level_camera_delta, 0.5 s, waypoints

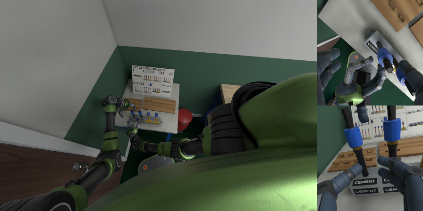R -207 865 361, 5 19 98, 99 10 -7, 26, tips 0 -22 146, 12 21 146, -12 21 146. L -250 789 395, 0 100 0, 84 0 54, 100, tips 0 59 146, 12 -58 147, -12 -58 147. Base. Head -22 60. Camera 963, 0 87 50, 100 0 0

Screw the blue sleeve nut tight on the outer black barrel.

R481503511511493487499t500500500i500500500m500501500 L500500500500500500501t500500500i500500500m500500500 B500500500 E501499
